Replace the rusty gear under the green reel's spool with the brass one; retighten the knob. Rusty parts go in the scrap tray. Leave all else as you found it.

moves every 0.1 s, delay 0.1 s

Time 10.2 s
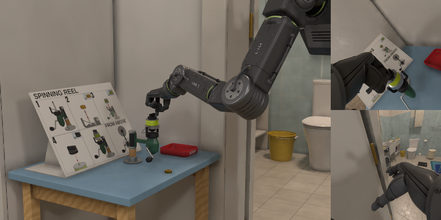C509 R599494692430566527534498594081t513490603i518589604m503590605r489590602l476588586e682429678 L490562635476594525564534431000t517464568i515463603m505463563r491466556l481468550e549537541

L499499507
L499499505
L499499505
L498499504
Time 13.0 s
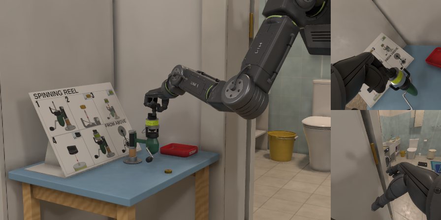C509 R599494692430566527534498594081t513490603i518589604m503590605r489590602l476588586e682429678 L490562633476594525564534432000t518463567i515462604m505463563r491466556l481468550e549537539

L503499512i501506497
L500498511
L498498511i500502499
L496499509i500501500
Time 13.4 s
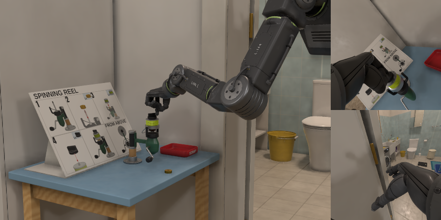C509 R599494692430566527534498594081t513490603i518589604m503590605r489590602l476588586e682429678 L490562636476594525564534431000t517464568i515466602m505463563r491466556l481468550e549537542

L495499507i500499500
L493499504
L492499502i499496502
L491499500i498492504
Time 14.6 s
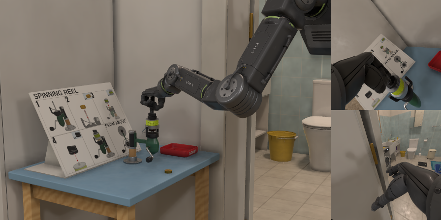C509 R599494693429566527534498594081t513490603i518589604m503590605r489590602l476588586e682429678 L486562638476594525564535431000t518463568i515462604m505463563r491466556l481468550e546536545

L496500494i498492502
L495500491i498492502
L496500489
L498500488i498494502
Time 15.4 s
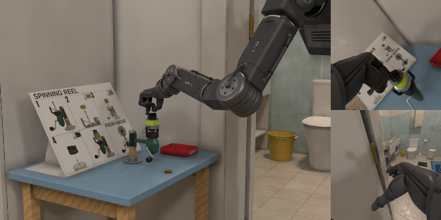C509 R599494693430566527534498594081t513490603i518589604m503590605r489590602l476588586e682429678 L485562633476594525564535431000t518463567i513451607m505463563r491466556l481468550e546535540

L508499491i501506498
L509499494i501507498
L510499496i501508498
L510499499i501508498
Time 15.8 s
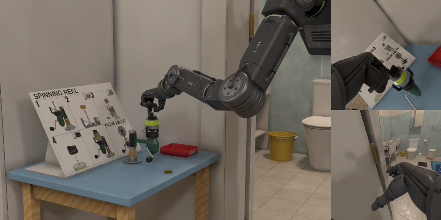C509 R599494692430566527534498594081t513490603i518589604m503590605r489590602l476588586e682429678 L487562631476594525564535431000t518463567i513452607m505463563r491466556l481468550e548535538

L510499502i502510497
L509499505i501509497
L508499507i501508498
L507499509i501506498
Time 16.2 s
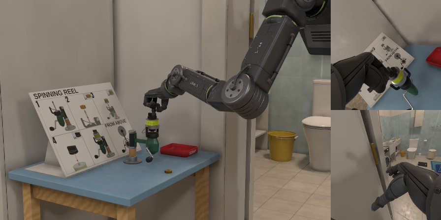C509 R599494692430566527534498594081t513490603i518589604m503590605r489590602l476588586e682429678 L489562632476594525564535431000t518463567i514460604m505463563r491466556l481468550e549536538

L505499511i501505498
L503499512
L501499512
L498498510i499498501
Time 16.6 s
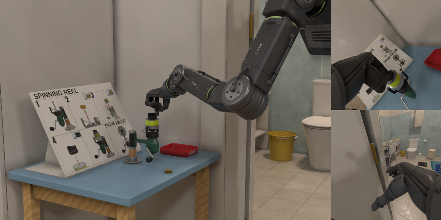C509 R599494692430566527534498594081t513490603i518589604m503590605r489590602l476588586e682429678 L490562635476594525564535431000t518463567i516467601m505463563r491466556l481468550e549537542

L496499509i499496502
L494499507i499495503
L493499505i499494503
L492499502i499495502
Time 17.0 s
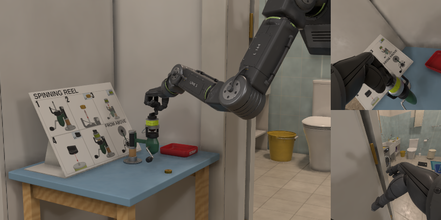C509 R599494692430566527534498594081t513490603i518589604m503590605r489590602l476588586e682429678 L489562638476594525564534431000t517463568i515466602m505463563r491466556l481468550e548537544

L491499500i498491503
L491499498i498493503
L492499495i498489503
L493499492
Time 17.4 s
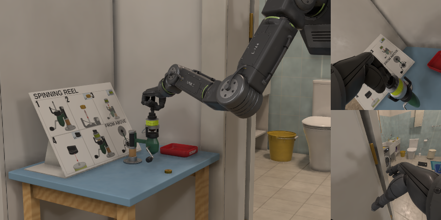C509 R599494693430566527534498594081t513490603i518589604m503590605r489590602l476588586e682429678 L486562638476594525564535431000t518463567i515461604m505463563r491466556l481468550e546537545

L495499490i498493502
L496499488i498493502
L498499487e496494489
L500499487
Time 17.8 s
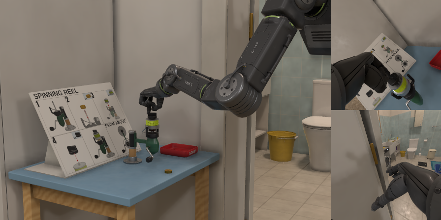C509 R599494693430566527534498594081t513490603i518589604m503590605r489590602l476588586e682429678 L485562635476594525564535431000t518463567i513453606m505463563r491466556l481468550e546535542

L503499488i500502499
L505499489i500504499
L507499490i501505499
L508499492i501508498
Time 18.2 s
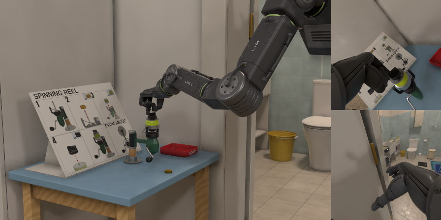C509 R599494693430566527534498594081t513490603i518589604m503590605r489590602l476588586e682429678 L485562632476594525564535431000t518463567i513451607m505463563r491466556l481468550e546534539

L509499495i501508498
L510500498i501508498
L511500500i501507498
L510499503i501505498
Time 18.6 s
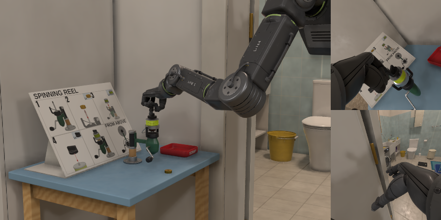C509 R599494692430566527534498594081t513490603i518589604m503590605r489590602l476588586e682429678 L488562631476594525564535432000t518463567i514457606m505463563r491466556l481468550e548535537

L510499506i501506498
L508499508
L506499510i501505498
L504499511i500503499
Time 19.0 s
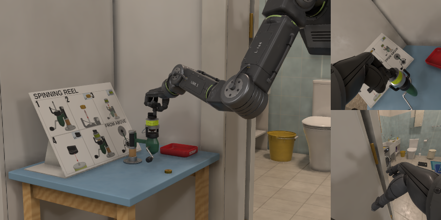C509 R599494692430566527534498594081t513490603i518589604m503590605r489590602l476588586e682429678 L490562633476594525564535431000t518463567i515462604m505463563r491466556l481468550e549536539

L502499512
L500499511
L497498510i499498501
L497499508i499497501
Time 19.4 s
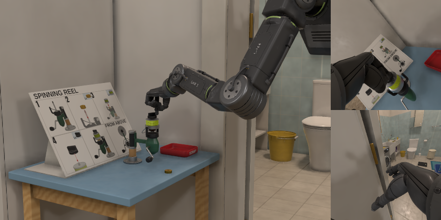C509 R599494692430566527534498594081t513490603i518589604m503590605r489590602l476588586e682429678 L490562637476594525564534431000t518463567i515465603m505463563r491466556l481468550e548537542

hold
Li499494502
Li499494502
Li499493502
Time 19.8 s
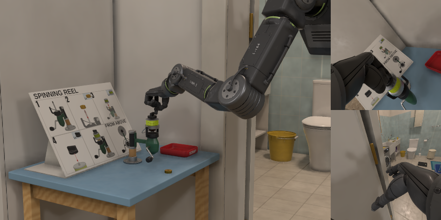C509 R599494692430566527534498594081t513490603i518589604m503590605r489590602l476588586e682429678 L489562638476594525564534431000t517464568i515464603m505463563r491466556l481468550e548537544

hold
Li499493502
Li498493502
Li498492502
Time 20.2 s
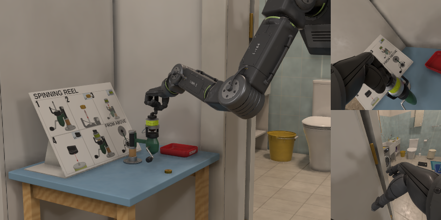C509 R599494692430566527534498594081t513490603i518589604m503590605r489590602l476588586e682429678 L489562638476594525564534431000t517464568i515463603m505463563r491466556l481468550e548537544

L498499500
L496499501i498492502
L494499502i499494502
L492499501
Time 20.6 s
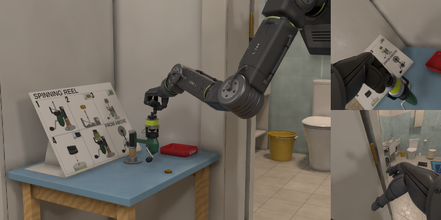C509 R599494692430566527534498594081t513490603i518589604m503590605r489590602l476588586e682429678 L488562638476594525564534431000t518463568i515461604m505463563r491466556l481468550e547537544

L491499499i499493502
L492499496
L493499494i499494501
L494499491
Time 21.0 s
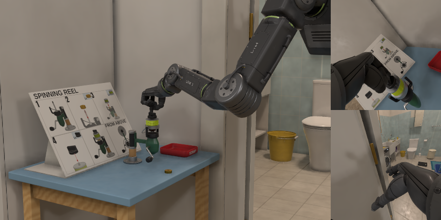C509 R599494693430566527534498594081t513490603i518589604m503590605r489590602l476588586e682429678 L486562638476594525564535431000t518463567i514459605m505463563r491466556l481468550e545536544

L496499490
L497499488
L499499488i499497501
L501499487
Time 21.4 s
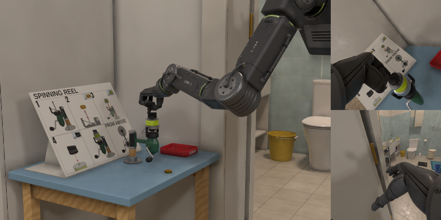C509 R599494693430566527534498594081t513490603i518589604m503590605r489590602l476588586e682429678 L485561635476594525564535431000t518463567i514456606m505463563r491466556l481468550e545535542

L504500488
L506500489i499500500
L508500491
L509500493i500504499
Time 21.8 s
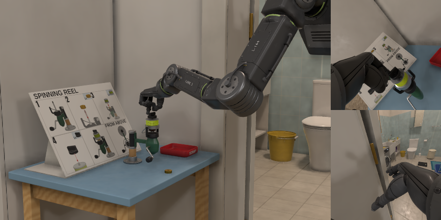C509 R599494692430566527534498594081t513490603i518589604m503590605r489590602l476588586e682429678 L486562632476594525564535431000t518463567i513451607m505463563r491466556l481468550e546535539

L510499496i500506499
L510499498i501507498
L510499501i501508498
L510499504i501507498
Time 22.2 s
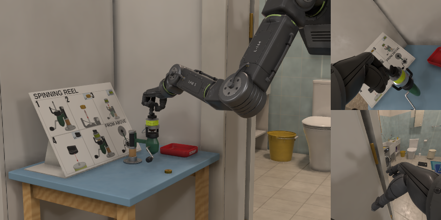C509 R599494692430566527534498594081t513490603i518589604m503590605r489590602l476588586e682429678 L488562631476594525564535432000t518463567i514456606m505463563r491466556l481468550e548535537

L509499506i501507498
L507499509i501507498
L505499510
L503499511
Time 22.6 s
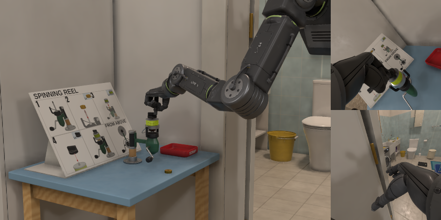C509 R599494692430566527534498594081t513490603i518589604m503590605r489590602l476588586e682429678 L490562633476594525564535431000t518463567i515464603m505463563r491466556l481468550e549536539

L501499511
L499499511
L497499510
L495499508
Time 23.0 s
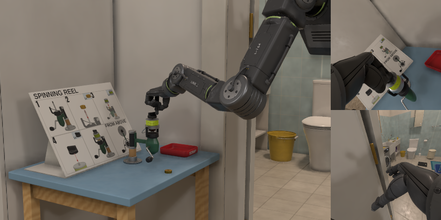C509 R599494692430566527534498594081t513490603i518589604m503590605r489590602l476588586e682429678 L490562637476594525564534431000t518463568i516466602m505463563r491466556l481468550e548537543

L493499506i499497501
L492499503i499495502
L492499500i499497501
L493498498i499497501
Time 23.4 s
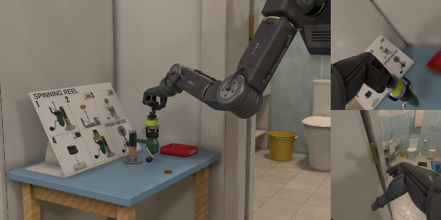C509 R599494693430566527534498594081t513490603i518589604m503590605r489590602l476588586e682429678 L487562638476594525564534431000t518463567i515462604m505463563r491466556l481468550e546537545

L494498496
L495499494
L496499492
L497499490
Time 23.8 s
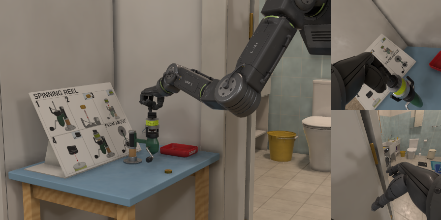C509 R599494692430566527534498594081t513490603i518589604m503590605r489590602l476588586e682429678 L485561637476594525564535431000t518463567i515460604m505463563r491466556l481468550e545536544

L498498492
L499495496
L500492500499500499500
L502489502496500496500
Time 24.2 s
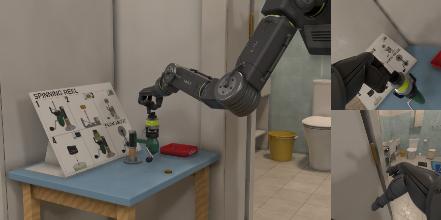C509 R599494692430566527534498594081t513490603i518589604m503590605r489590602l476588586e682429678 L484560635476594525564534431000t518463567i514460604m505463563r491466556l481468550e545535542

L504488502492500493500
L506489502488500489500
L507492501485500486500
L506494501483500484500
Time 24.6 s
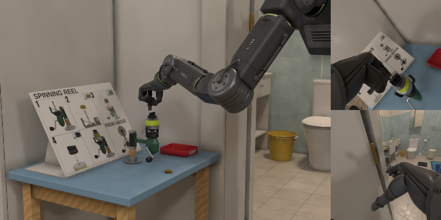C509 R599494692430566527534498594081t513490603i518589604m503590605r489590602l476588586e682429678 L486557636486598514567520428000t518463567i514460604m505463563r491466556l481468550e539532546

L505495500484500485500
hold
hold
hold
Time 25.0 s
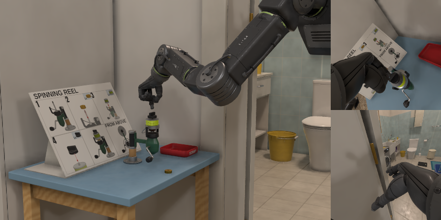C509 R599494693430566527534498594081t513490603i518589604m503590605r489590602l476588586e682429678 L487557636499600500568501427000t518463567i514460604m505463563r491466556l481468550e533529551

hold
hold
L500500500505500504500
L499502500510501509500
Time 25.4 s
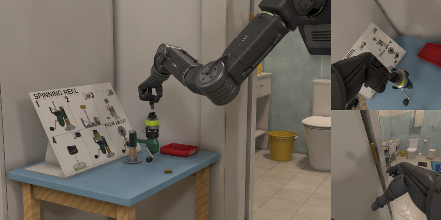C509 R599494693430566527534498594081t513490603i518589604m503590605r489590602l476588586e682429678 L487556636497600503568504427000t518463567i514460604m505463563r491466556l481468550e534529551

L498504500514501513500
L497505500515500514500
L497507500515500514500
L497508500514500512500
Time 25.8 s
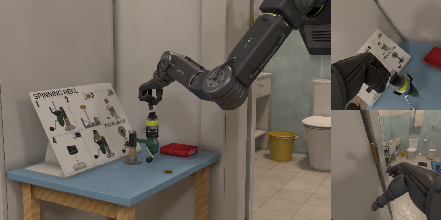C509 R599494692430566527534498594081t513490603i518589604m503590605r489590602l476588586e682429678 L485558636485597517566523429000t518463567i514460604m505463563r491466556l481468550e540532545

L498510500510500509500
L499510499
L500507496
L501503494
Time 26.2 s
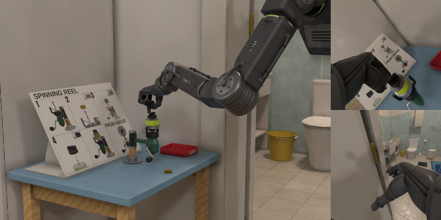C509 R599494693430566527534498594081t513490603i518589604m503590605r489590602l476588586e682429678 L484561637477594525564534431000t518463567i514460604m505463563r491466556l481468550e544535543

L502500492
L502499492
L503499492
L503500492
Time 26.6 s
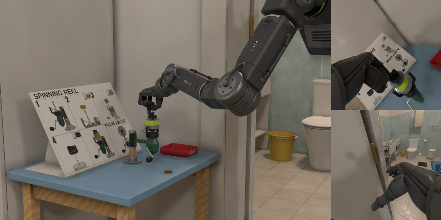C509 R599494692430566527534498594081t513490603i518589604m503590605r489590602l476588586e682429678 L485561634477594525564534431000t518463567i514460604m505463563r491466556l481468550e545535541

L504499493
L504499494
L505499495
L505499495
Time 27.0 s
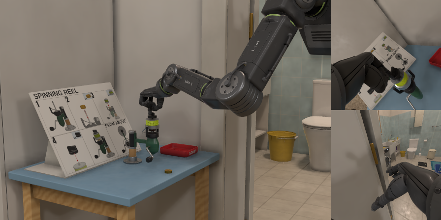C509 R599494692430566527534498594081t513490603i518589604m503590605r489590602l476588586e682429678 L486561632477594525564534431000t518463567i514460604m505463563r491466556l481468550e546534539

L506499496
L507499497
L508499498
L508499499
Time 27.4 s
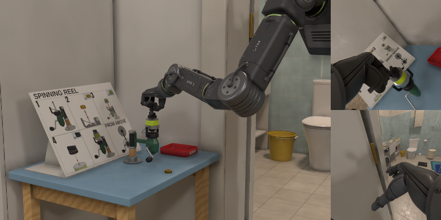C509 R599494692430566527534498594081t513490603i518589604m503590605r489590602l476588586e682429678 L488561631477594525564534431000t518463567i514460604m505463563r491466556l481468550e547535538

L508499501
L507499503
L507499506
L506499507
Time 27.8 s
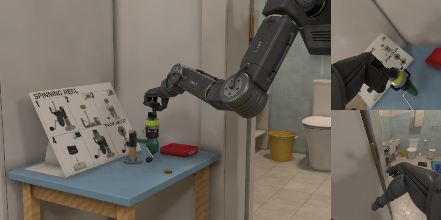C509 R599494692430566527534498594081t513490603i518589604m503590605r489590602l476588586e682429678 L490561632477594525564534431000t518463567i514460604m505463563r491466556l481468550e548536538

L504499508
L503499509
L501499509
L499499509
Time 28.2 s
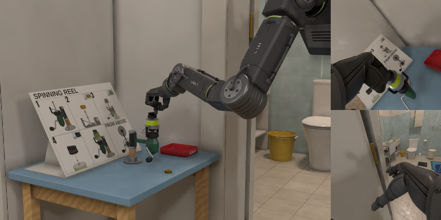C509 R599494692430566527534498594081t513490603i518589604m503590605r489590602l476588586e682429678 L490561635477594525564534431000t518463567i514460604m505463563r491466556l481468550e548537541

L498499508
L496499508
L495499506
L494499504
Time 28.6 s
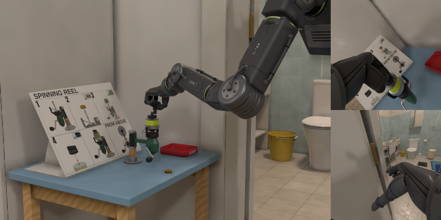C509 R599494692430566527534498594081t513490603i518589604m503590605r489590602l476588586e682429678 L489561638477594525564534431000t518463567i514460604m505463563r491466556l481468550e547537544

L493499502
L493499500
L493499498
L494499496
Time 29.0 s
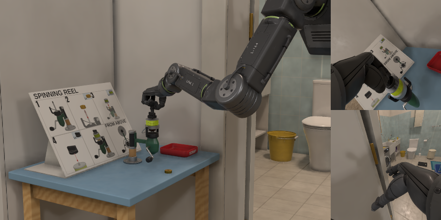C509 R599494692430566527534498594081t513490603i518589604m503590605r489590602l476588586e682429678 L487561638477594525564534431000t518463567i514460604m505463563r491466556l481468550e546536545

L495499494
L496499493
hold
hold
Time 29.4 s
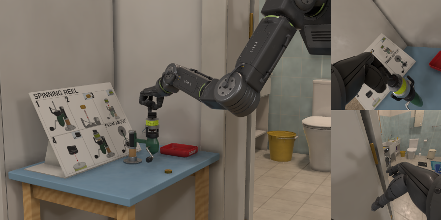C509 R599494692430566527534498594081t513490603i518589604m503590605r489590602l476588586e682429678 L485561637477594525564534431000t518463567i514460604m505463563r491466556l481468550e545535543

hold
hold
L500499496
L500499492
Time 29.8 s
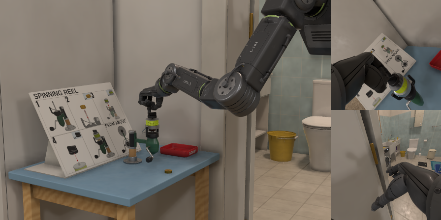C509 R599494693430566527534498594081t513490603i518589604m503590605r489590602l476588586e682429678 L485561636477594525564534431000t518463567i514460604m505463563r491466556l481468550e545535543

L501499489
L503500489
L504500490
L505499492
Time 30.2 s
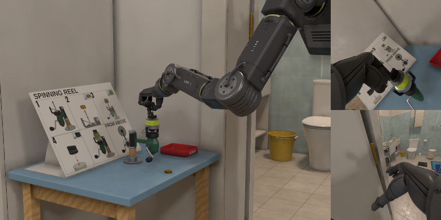C509 R599494692430566527534498594081t513490603i518589604m503590605r489590602l476588586e682429678 L485561633477594525564534431000t518463567i514460604m505463563r491466556l481468550e545535540

L506499493
L508499494
L508499496
L509499498
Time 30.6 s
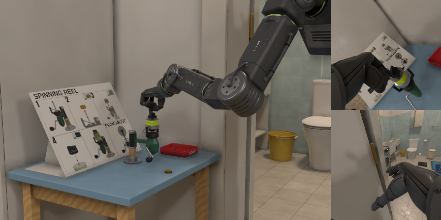C509 R599494692430566527534498594081t513490603i518589604m503590605r489590602l476588586e682429678 L487561631477594525564534431000t518463567i514460604m505463563r491466556l481468550e547535538

L509499500
L508499502
L507499504
L506499506
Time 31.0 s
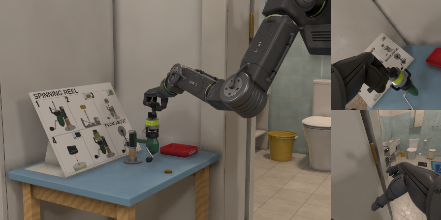C509 R599494692430566527534498594081t513490603i518589604m503590605r489590602l476588586e682429678 L489561632477594525564534431000t518463567i514460604m505463563r491466556l481468550e548536538

L505499507
L504499508
L503499508
L502499508
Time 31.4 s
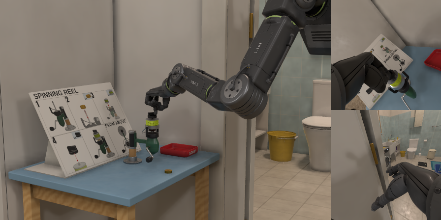C509 R599494692430566527534498594081t513490603i518589604m503590605r489590602l476588586e682429678 L490561634477594525564534431000t518463567i514460604m505463563r491466556l481468550e549537540

L500499508
L499499507
L501496503
L502493499499500500500
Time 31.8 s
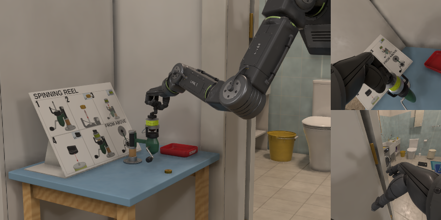C509 R599494693430566527534498594081t513490603i518589604m503590605r489590602l476588586e682429678 L490561637477594525564534431000t518463567i514460604m505463563r491466556l481468550e548537543

L501490497497500498500e489493499
L498489498494500494500
L494489499490500490500
L491491500486500487500
